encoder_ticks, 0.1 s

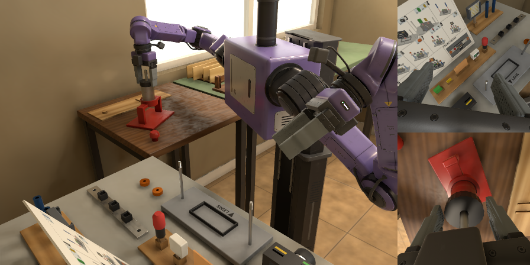R joints 141 88 56 122 54 130 131, 387 -371 172, 0 0 -100, 59 -80 0, 71. L joints 149 137 101 134 56 131 -78, 259 489 294, 79 -11 -60, -36 -87 -32, 94. Torso joints 711. Base. Camera 541 941 577, -24 -86 -44, -96 29 -4
3655,3045,2690,3438,2661,3533,3544,71,3742,3611,3192,3569,2681,3539,1163,94,711,0,0,2048

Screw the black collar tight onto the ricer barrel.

3664,3044,2682,3437,2662,3534,3242,71,3742,3611,3192,3569,2681,3539,1163,94,711,0,0,2048
